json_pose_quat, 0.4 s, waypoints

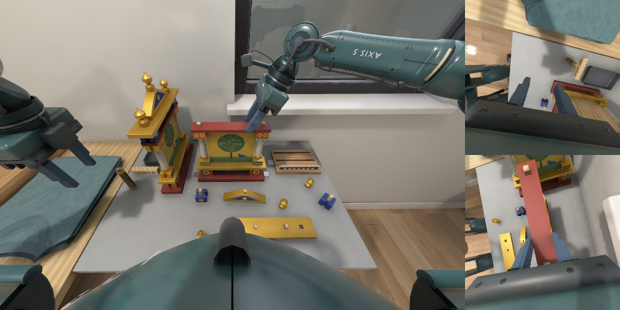R 484 -49 238, 0 44 -90, 100 0 0, 39. L 317 328 231, 0 0 -100, 100 1 0, 48. Base. Head 0 46. Camera 110 0 492, 70 0 -72, 0 -100 0
{"right": {"position": [0.484, -0.049, 0.238], "rotation": [0.160, -0.690, -0.688, -0.159], "gripper": 0.039}, "left": {"position": [0.317, 0.328, 0.231], "rotation": [0.000, -0.702, -0.712, 0.002], "gripper": 0.048}, "base": [0.000, 0.000, 0.000], "head": [-0.001, 0.798]}

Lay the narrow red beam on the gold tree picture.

{"right": {"position": [0.483, -0.049, 0.238], "gripper": 0.052}}
